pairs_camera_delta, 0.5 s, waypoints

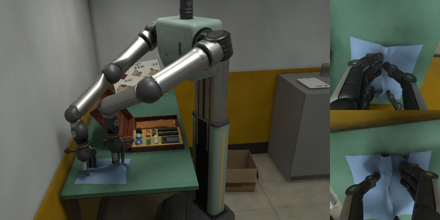R -381 298 1376, 4 88 48, -3 -48 88, 46, tips 0 -20 145, 23 44 146, 0 44 146, -23 44 146. L -234 258 1368, 5 90 43, 3 43 -90, 0, tips 0 4 144, 23 -14 147, 0 -10 149, -23 -14 147. Base. Camera 858, -4 -90 -42

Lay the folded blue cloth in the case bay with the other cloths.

R: position x=+1 y=+1 z=+2 rotation rx=-0.2 ry=+0.1 rz=-0.1 grip=+2 thumb thumb_x=+0 thumb_y=-1 thumb_z=+1 index index_x=+0 index_y=+0 index_z=+0 middle middle_x=+0 middle_y=+0 middle_z=+0 ring ring_x=+0 ring_y=+0 ring_z=+0 | L: position x=+0 y=+0 z=+0 rotation rx=+0.0 ry=+0.4 rz=+0.2 thumb thumb_x=+0 thumb_y=-18 thumb_z=-11 index index_x=+0 index_y=+0 index_z=+0 middle middle_x=+0 middle_y=+20 middle_z=-8 ring ring_x=+0 ring_y=-1 ring_z=+0 | base forward=+0 left=+0 turn_left=+0.0
